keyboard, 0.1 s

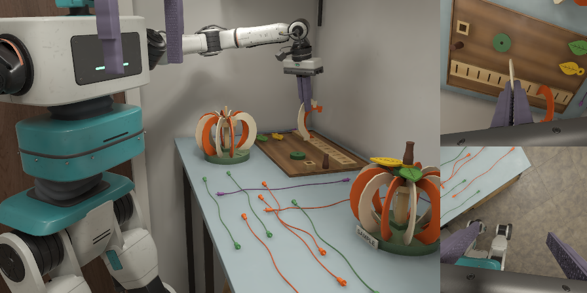R -106 55 591, 0 100 0, -47 0 -88, 128. L 285 293 1335, 14 99 8, -62 3 79, 3. Base. Camera 459, -1 30 95, 100 2 0

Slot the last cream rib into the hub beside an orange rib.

L> a27 s10 q10 j1 x3
